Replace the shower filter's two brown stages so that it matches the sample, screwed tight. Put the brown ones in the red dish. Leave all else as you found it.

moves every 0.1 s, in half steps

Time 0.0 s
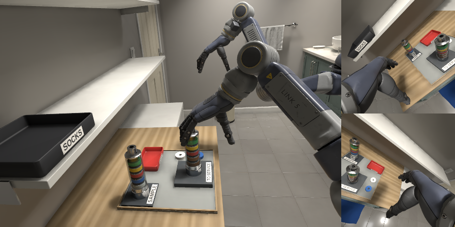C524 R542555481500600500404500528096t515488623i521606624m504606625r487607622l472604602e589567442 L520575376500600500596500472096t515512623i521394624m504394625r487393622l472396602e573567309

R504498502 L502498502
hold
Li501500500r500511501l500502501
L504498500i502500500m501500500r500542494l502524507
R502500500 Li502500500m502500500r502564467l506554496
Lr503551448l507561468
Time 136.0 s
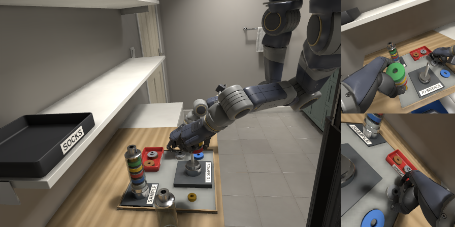C524 R497647473500600500400500491019t517523607i517570608m506543567r490541559l478540554e601587480 L513598403505593537599500486041t515483624i523427625m506426625r490457556l478458551e600566418

R478462500500490500500t499499500i499502500m500500506r500500504l500500503
R454474506500480500500m500501504r500500502l500500503
R434490504500470500500i500501500r500500502l500500502
R422498506500466500500 Lt500476494
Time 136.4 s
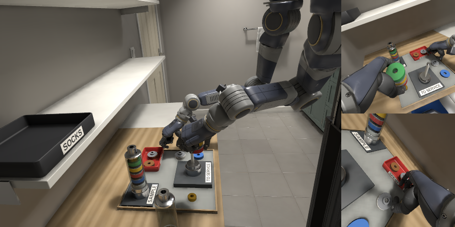C524 R488641474500600500403500477021t517522607i517572608m506544573r490541563l478540557e589583492 L513598403505593537599500486041t515483624i523427625m506426625r490457556l478458551e600566418

R420500506500466500500m500500501
R420498506500466502500r500500502l501500501
R422496506500468502500
R438494504500476502500
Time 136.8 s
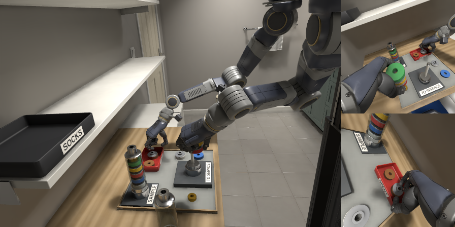C524 R470642475501600501412501452021t517522607i517572608m506544574r490541565l479540559e566570499 L513598404505593537599500486041t514483624i523427625m506426625r490457556l478458551e600565418

R458496502498482502500l500499501
R482498500
hold
R504498498
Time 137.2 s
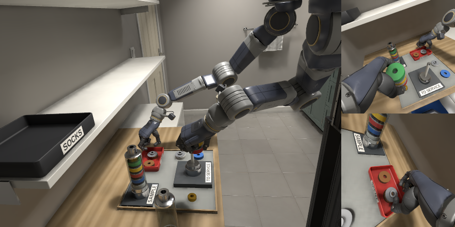C524 R464641476500600500416500446021t517522607i517572608m506544574r490541566l479539560e557566497 L513598403505593537599500486041t514483624i523427625m506426625r490457556l478458551e600565418

Lt502476495
hold
R502500498502498500500
R502502500500496500500
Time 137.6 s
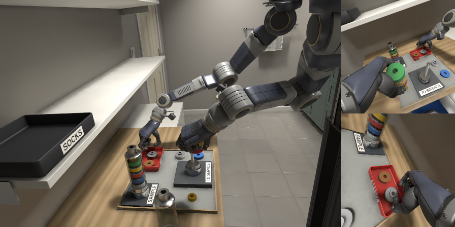C524 R464642476500600500416500445021t517522607i517572608m506544574r490541566l479539560e557566496 L513598403505593537599500486041t514483624i523427625m506426625r490457556l478458551e600565418

R502504500500494500500
R504508500500494500500
R502512502500494500500
R502518502500494500500
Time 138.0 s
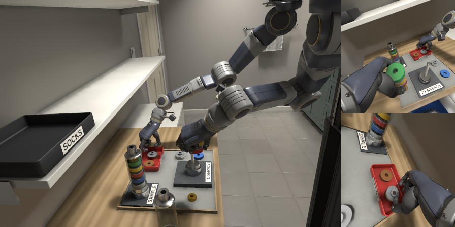C524 R464644476500600500419500441021t517522607i517572608m506544574r490541566l479539560e555565495 L513598403505593537599500486041t514483624i523427625m506426625r490457556l478458551e600565418

R502524500
R504528498500498500500t501504500i501496500
R504520498t501512500i501489500
R502510498t500506498i500495498m500500499r500500499l500500499
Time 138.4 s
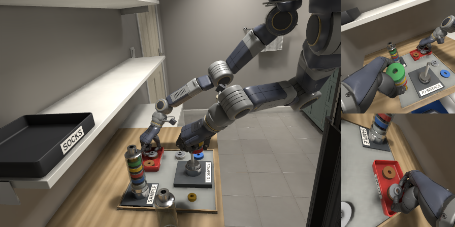C524 R464650476500600500420500440015t517526607i517568608m506544574r490541566l479539560e551563490 L513598403505593537599500486041t514483624i523427625m506426625r490457556l478458551e600565418

Rt500500499i500498500m499500500r500499500 Lt503476495i499509499
Ri501498499
Rt501505498i502489497m500500498r500500499l500501499
Rt501516494i503482491m501500497r500500497l501500497
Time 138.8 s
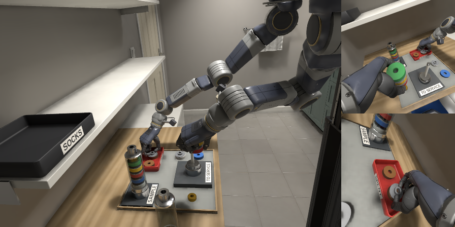C524 R464650476500600500420500440010t517527605i518562606m506543574r491540565l478539559e550562489 L513598403505593537599500486041t516483624i523427626m506426625r490457556l478458551e600565418

Rt502520491i503481489m501500497l501501497 Lt502478495i499509498m500513495
Rm500500497r500500497
R504498498t502521490i504480489m500500497r500500497l501501498 Lt501479496i499508498m500512496
Rt502520490m500500497l500500498
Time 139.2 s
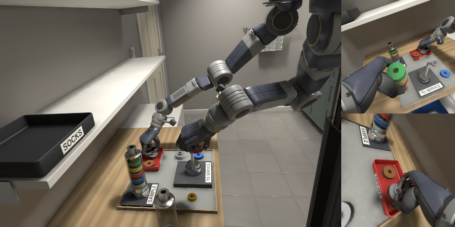C524 R464650476500600500420500440008t517529606i520562607m506544570r491540562l479540556e550562489 L513598403505593537599500486041t516483624i523427626m506427625r490457556l478458551e600565418

Rt502518491i503481489m500500497r499500497l500500498 Lt501477495i499509498m500513496
Rt502516491i503482489m500500497l500500498 Lt501475494
Rt502514492i504484491m500500497r500501497l500501498 Lt501474494i499510498m500514495
R504498500t501512493i503485492m500500497l500501498
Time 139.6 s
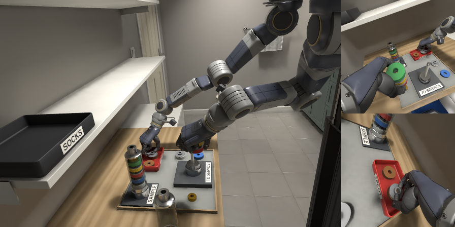C524 R464650476500600500420500440008t518530607i518562608m506544566r490540559l479540553e550562489 L513598403505593537599500486041t516483624i523427625m506427625r490457556l478458551e600565418

R504494500t501511494i503486493m500501498r500501498
R504484500t500510494i503487493m500501498r499501499l500501499
R504466498t500510495m500501499l500501499
R510460498500502500500t500509495r500501499
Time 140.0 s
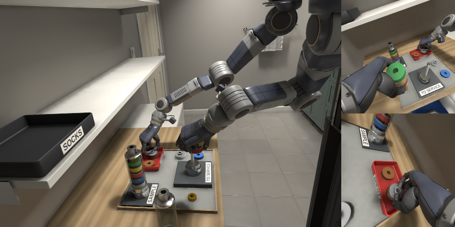C524 R464647477500600500420500440008t518530607i519562608m506545563r490541557l478542551e553564493 L513599403505593537599500486041t516483624i524427625m506427625r490457556l478458551e600565418

R524466498500506500500i501488493r500502499e546518540
R542476500500510500500t500508495
R558488498500516500500i501488494
R566496498500518500500
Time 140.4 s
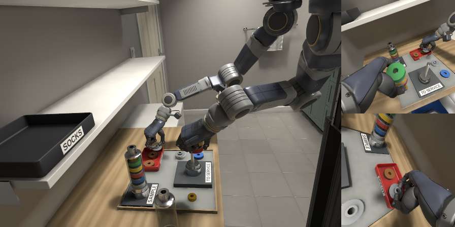C524 R472642477500600500416500446008t518530607i518562608m506545563r490543556l478542551e567571501 L513598403505593537599500486041t516483624i524427625m506427625r490457556l478458551e600566418

R568498496500518500500
R568498496500520500500
R568500498500520500500
R568500500500518500500
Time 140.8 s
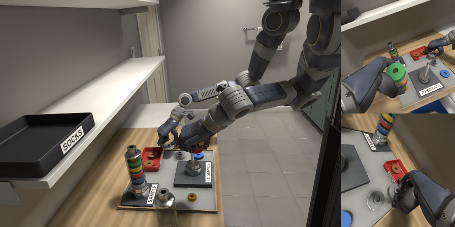C524 R487642477500600500409500460008t518530607i518562608m506545563r490543556l478542551e586580498 L513598403505593537599500486041t516483624i524427625m506427625r490457556l478458551e600566418

R568500498500518500500
R568500498500518498500
R568500498500518498500
R568500500502518500500t499507496
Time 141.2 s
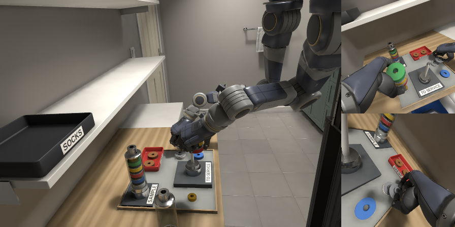C524 R502642477499600499404499473008t518530607i518562608m506545563r490543556l478542551e603587481 L513598403505593537599500486041t516483624i524427625m506427625r490457556l478458551e600566418

R568500500502518500500
R562500498500518498500e520486356
R550502498500514498500t500507496e508482396
R534502500502508498500e504486442
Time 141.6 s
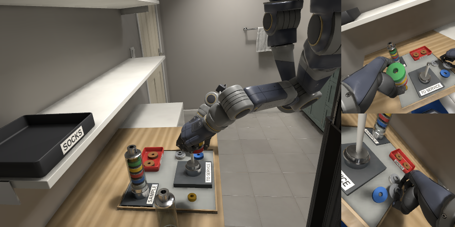C524 R514641477499600499401499487008t517530607i518562608m506545563r490543556l478542551e610585451 L513598403505593537599500486041t516483624i524427625m506427625r490457556l478458551e600566418

hold
R506500500
hold
R502500498
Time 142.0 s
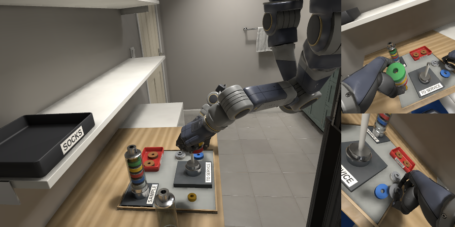C524 R516642477500600500401500488008t517530607i518562608m506545563r490543556l478542551e610584448 L513599403505593537599500486041t516483624i524427625m506427625r490457556l478458551e600566418

hold
hold
R504502494
R506508488
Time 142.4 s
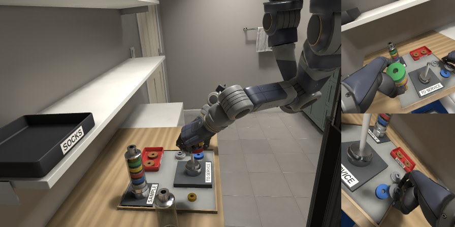C524 R517642476500600500401500488008t517530607i518562608m506545563r490543556l478542551e610584448 L513598403505593537599500486041t516483624i524427625m506427625r490457556l478458551e600566418

R508520478
R512528470
R512528470
R508526476
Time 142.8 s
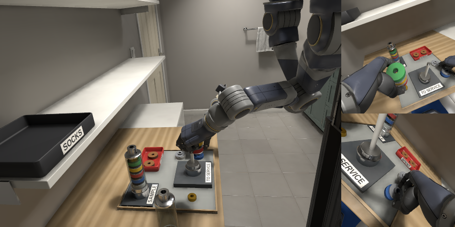C524 R518648471500600500401500488008t517530607i518562608m506545563r490543556l478542551e612582443 L513598403505593537599500486041t516483624i524427625m506427625r490457556l478458551e600566418

R506520488
R504512496
R502504500
hold
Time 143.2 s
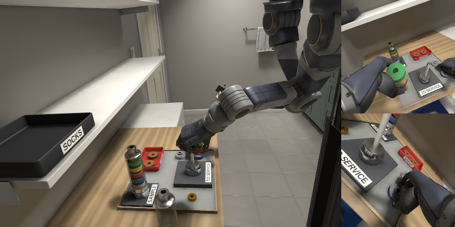C524 R519651470500600500401500488008t517530607i518562608m506545563r490543556l478542551e612582443 L513598403505593537599500486041t516483624i524427625m506427625r490457556l478458551e600566418

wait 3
R502500500
hold
hold
R500500500500502500500t500504498i502493496
R500500500500504500500t500501500i500499500
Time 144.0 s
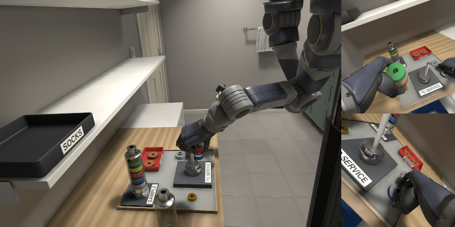C524 R519651470500600500401500488008t517530607i518562608m506545563r490543556l478542551e612582443 L513598403505593537599500486041t516483624i524427625m506427625r490457556l478458551e600566418

R502500500500504500500t500499500i500501500
R502498500500504500500t500497500i499502500
R502494500t500495501i500503500e496496488
R502488498t499493501i499507500m500500502r500499501l500499501
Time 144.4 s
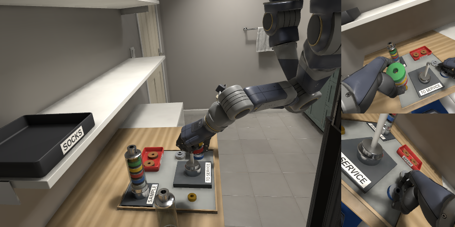C524 R519650470500600500400500491013t517527607i518565608m506545563r490543556l478542551e611581441 L513599403505593537599500486041t516483624i524427625m506427625r490457556l478458551e600566418

R502474498t499495500m500499506r500499502l500500503
R502464500t499498498i499504499m500500506r500498506l500499504
R502462500m500500506r500499504l501497504
R502468498t500501499m500500505r500499507l501498505
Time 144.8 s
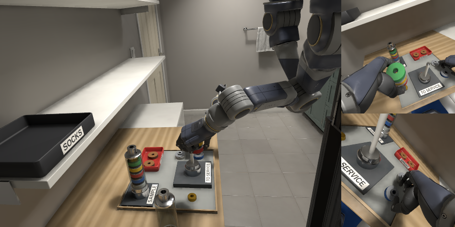C524 R519644470500600500400500491020t516522606i517570608m506544569r490541561l478540555e612581440 L513598403505593537599500486041t516483624i524427625m506427625r490457556l478458551e600566418

R502482498m500499505r500499505
hold
Rl500500502
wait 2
Rt501498504i499504506
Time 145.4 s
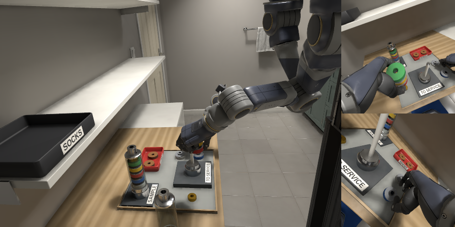C524 R519642470500600500400500491019t516523606i517570608m506543574r490540566l478539560e612580439 L513598403505593537599500486041t516483624i524427625m506427625r490457556l478458551e600566418

Rt501489514i498514515
Rt502476517i498527516
Rt498469512i499529509
Rt499476504
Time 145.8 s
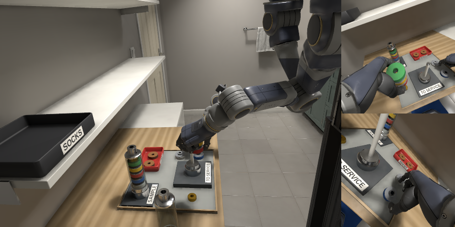C524 R519642470500600500400500491055t518501624i514598625m506543574r490540566l478539560e612581439 L513598403505593537599500486041t516483624i524427625m506427625r490457556l478458551e600566418

Rt498489500i501508499
Rt499496499
hold
R500498500t499505501i500496501 Lt501474494m500513496
R496496500496502500500t500512501i500488502
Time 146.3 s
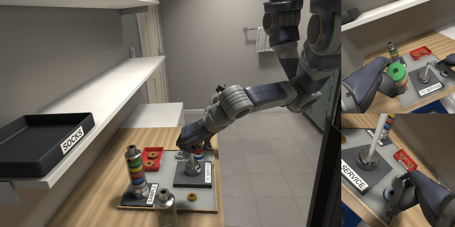C524 R519641470500600500400500491070t515489624i515605624m506543574r490540566l478539560e612581440 L513598403505593537599500486041t515483624i524427625m506426625r490457556l478458551e600566418

R490496502492504500500t500511501
R480494506486508502500t500512500i500487500
R470492510482510502500t500504501i500495501e480516540
R464492510478512502500t500518500i501482500m500500498r500500498l501500498e478520554
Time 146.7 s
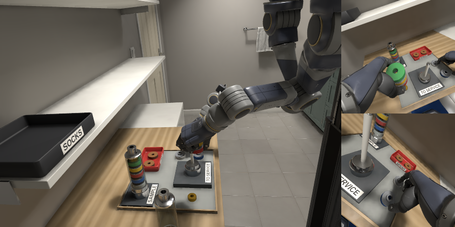C524 R514640471499600490400499496048t515504625i515590626m506543574r490540566l478539560e609583445 L513598403505593537599500486041t515483624i524427625m507426625r490457556l478458551e600566418

R462492510476512502500t500502500i500498500m499500500r500500501l501500500e484522572
R462490512476512502500t500516499i501484499m500500498r500500499l500500499e494520598
R466492512476512502500t499494499i499506499m500500501r500500501l500500501e506514634
R468494510476512500500t500495499e504502646
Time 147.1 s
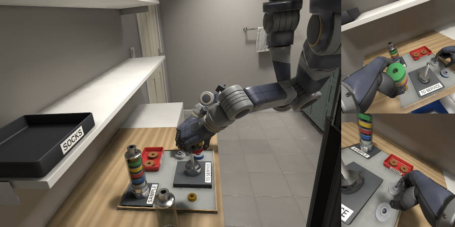C524 R505638473497596473400499506031t515515625i516578626m506543573r490540565l479539559e608587468 L513598403505593537599500486041t515483624i524427625m507426625r490457556l478458551e600566418

R468494510476512500500e490492620
R466488506480510504500i500504500e482490574
R478494506486508502500t500499500 Lt502475494i499509498
R490496500
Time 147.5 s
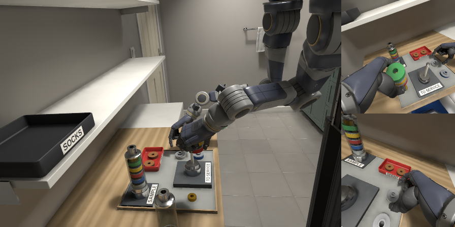C524 R499638474495591459401500513044t515507624i515587625m506543574r490540566l479539560e605586487 L513598404505593537599500486041t515483624i524427625m507426625r490457556l478458551e600566418

R498496498498502502500
hold
hold
R502508498
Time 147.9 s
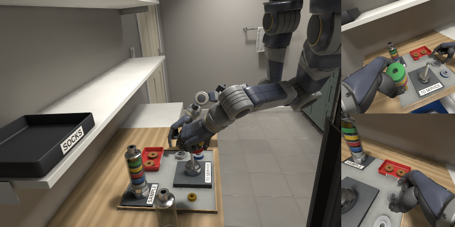C524 R498637474494591458401500514044t515506624i515588625m506543574r490540566l479539560e605586487 L513598403505593537599500486041t515483624i524427625m507426625r490457556l478458551e600566418

R502520496
R502536494
R502548492
R502546494
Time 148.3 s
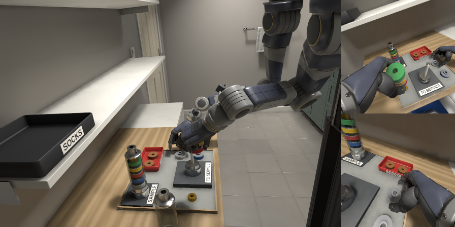C524 R498645473494591458401500514044t515506624i515588625m506543574r490540566l479539560e604585487 L513598403505593537599500486041t515483624i524427625m507426625r490457556l478458551e600566418

R502536496t500504500i500496500
R502524498t500512500i500488500
R502512498t500512500i500488500
R502504500t500511500i500488500
